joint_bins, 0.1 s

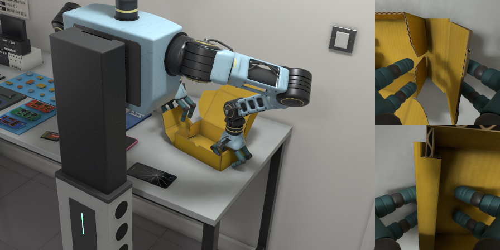R joints 70 51 -117 109 -120 54 164, 350 -208 -3, 1 2 -100, 7 100 2, 38, tips 19 -27 111, 19 27 111, -19 27 111, -19 -27 111. L joints 34 28 -60 104 -128 85 141, 386 37 79, -3 -25 -97, 14 96 -25, 56, tips 19 36 118, 19 -37 119, -19 -37 119, -19 36 119. Torso joints 792. Base. Camera -972 -872 986, 73 47 -50, 56 -83 5

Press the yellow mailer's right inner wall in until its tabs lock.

128 128 128 128 128 128 128 102 128 128 128 128 128 128 128 128 128 128 128 128 128 128 128 128 128 128 128 135 128 128 128 128 128 128 128 128 128 128 128 128 128 128 128 128
